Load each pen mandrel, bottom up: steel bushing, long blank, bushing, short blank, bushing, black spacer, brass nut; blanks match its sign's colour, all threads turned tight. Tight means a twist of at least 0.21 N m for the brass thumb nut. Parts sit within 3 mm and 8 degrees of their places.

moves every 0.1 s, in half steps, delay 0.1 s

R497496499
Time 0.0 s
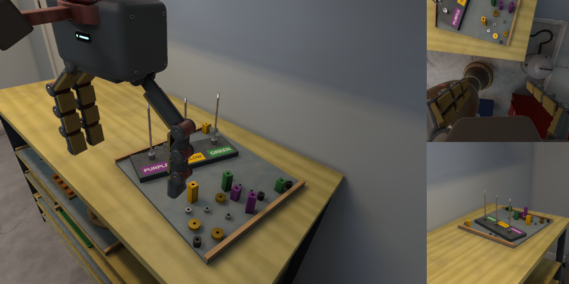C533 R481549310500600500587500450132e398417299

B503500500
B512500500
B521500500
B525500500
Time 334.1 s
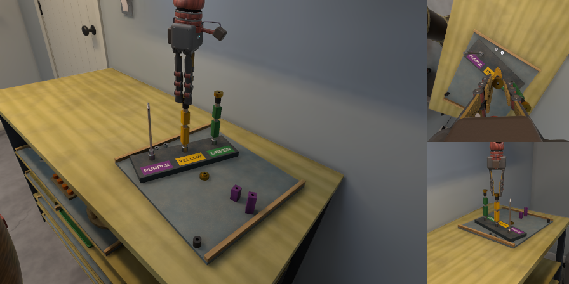C533 R487567415499600500534500594026e426440353

R497496499498620501500
R497496499498620501500
R497496499497618499500
R498496501497618499500
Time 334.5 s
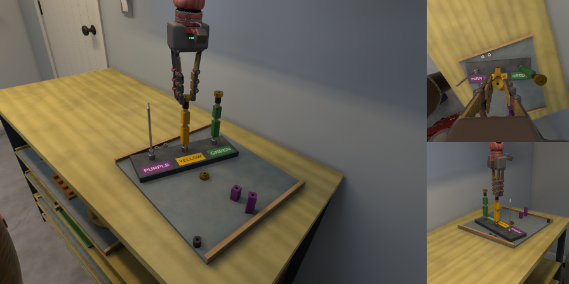C533 R487567415499600500593501537026e426440353

R498496501500620500500
R498496501500620500500
R498496501500620500500
R500496500499620498500
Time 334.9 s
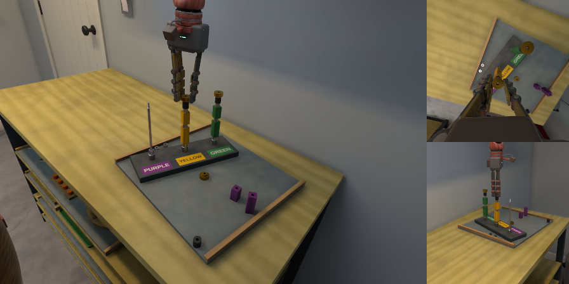C533 R487568415499600499590501456026e426441354

R500496500499620498500
R500496500499620498500
R500496500499620498500
R500496500499620498500
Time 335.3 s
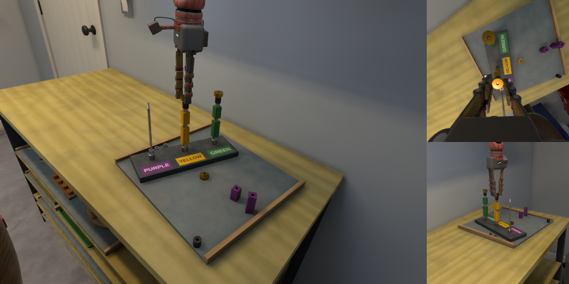C533 R487568415499600499528500404026e426441353

R500496500499620498500
R500496500499620498500
R500496500497620499500
R499496498498620501500
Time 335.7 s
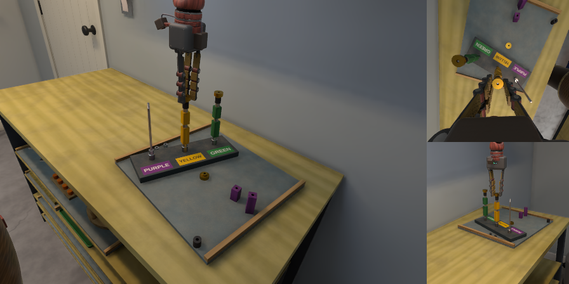C533 R487568415499600500447499415026e426441353

R499496498500618500500
R499496498499618498500
R499496498497620499500
R499496498497620499500
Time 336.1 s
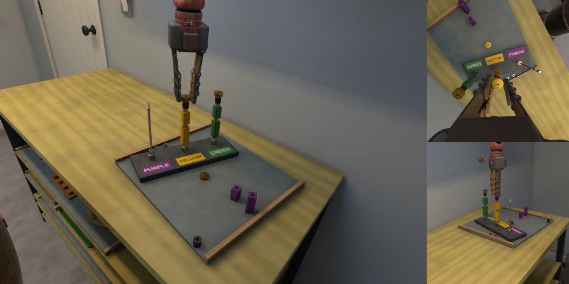C533 R487568415499600500402499482026e426441353

R499496498499612498510
R499496498499578498507
R499496498500532500500
R499496498500466500500
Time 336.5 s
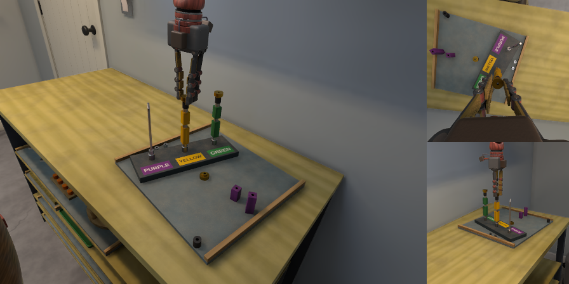C533 R487568415499600500415499553026e426441353

R499496498502412499500
R496496497502386499500
R496498497502380499500
R498498497500380500500
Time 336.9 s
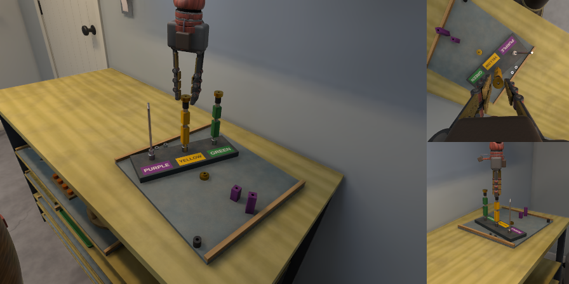C533 R487568415499600500400499510033e426440353

R499498498501380502500
R499496498501380502500
R499496498503380501500
R496496497502382499500
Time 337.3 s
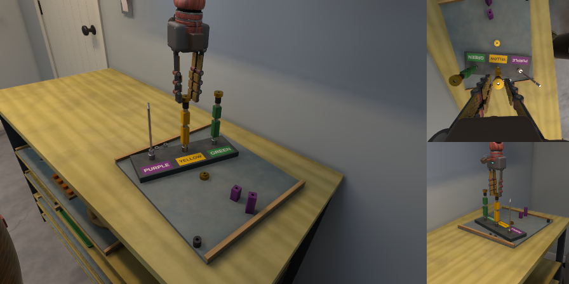C533 R487568415499600500426499432033e426441353

R496496497502382499500
R497496499500380500500
R499498498500380500500
R499498498503380501500
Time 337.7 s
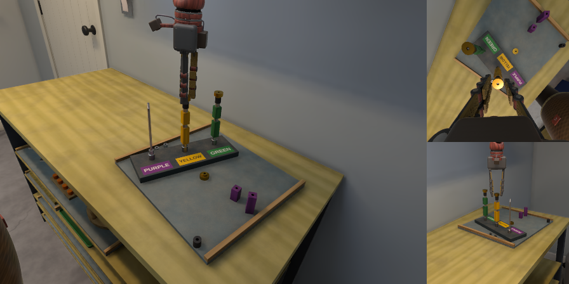C533 R487567415499600500501500400033e426441353

R499498498503380501500
R499496498502380499500
R496496497500382500500
R496496497500382500500
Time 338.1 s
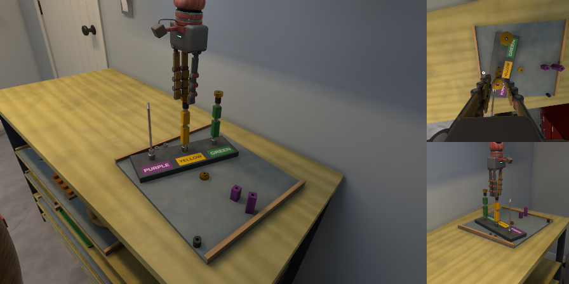C533 R487568415499600500575501434033e426441353

R497496499502380499500
R499498498503380501500
R499496498503380501500
R499498498500380500500
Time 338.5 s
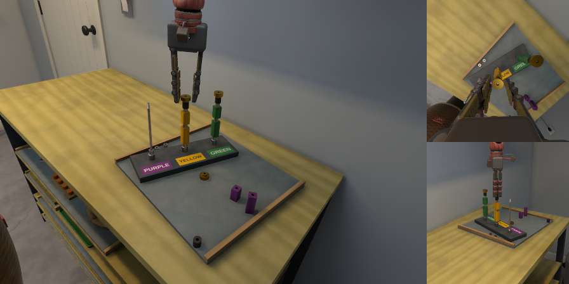C533 R487568415499600500599501511033e426441353

R499496498502380499500
R497498499502382499500
R497496499503382501500
R496496497500380500500
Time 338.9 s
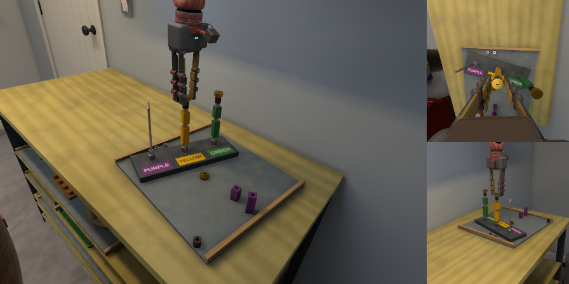C533 R487568415499600500550500587033e426441353

R499496498502380499500
R499496498502380499500
R499498498503388501490
R496496497500422500500
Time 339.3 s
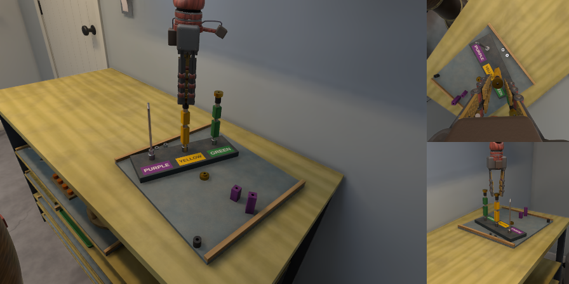C533 R487568415500600500479500598033e426441353

R496496497500462500500
R497496499
hold
hold
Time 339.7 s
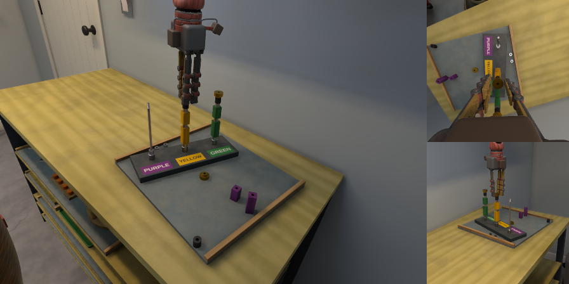C533 R487568415499600500445500584032e426441353

hold
hold
R499496498500500500496
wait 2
R499496498500546500500
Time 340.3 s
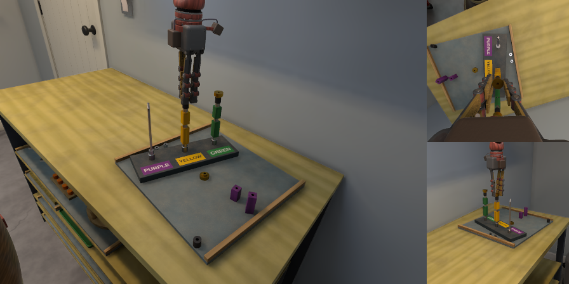C533 R487568415499600500445500584026e426441353

R499496498500592500500
R499496498499618498500
R499496498497620499500
R497498499497620499500
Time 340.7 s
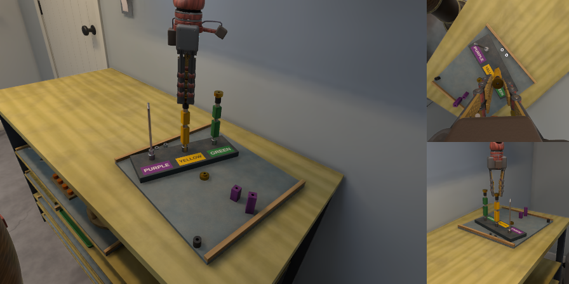C533 R487568415500600500504500600026e426441353

R497498499498618501500
R497496499498618501500
R499498498498620501500
R497496499498620501500
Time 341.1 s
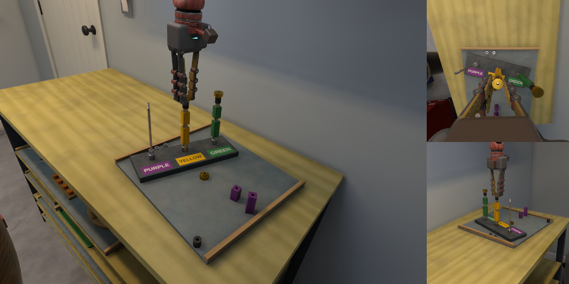C533 R487568415499600500576501565026e426441353

R497496499498620501500
R497498499498620501500
R499498498498620501500
R499498498498620501500
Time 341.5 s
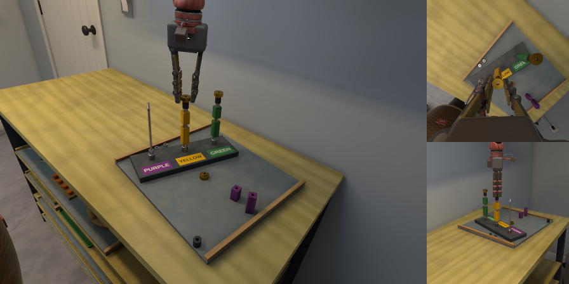C533 R487568415499600500599501486026e426441353

R500498500499620498500
R500498500499620498500
R500498500499620498500
R500498500500620500500
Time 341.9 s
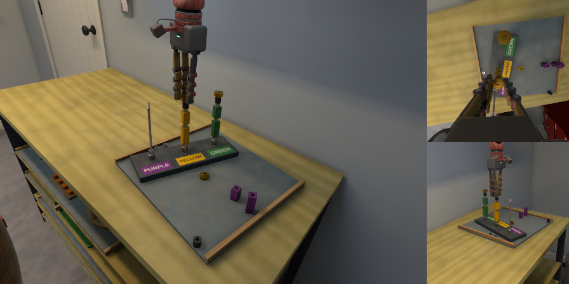C533 R487568415499600500556500417026e426441353

R499498498499620498500
R499498498497618499500
R499498498497618499500
R499498498498620501500
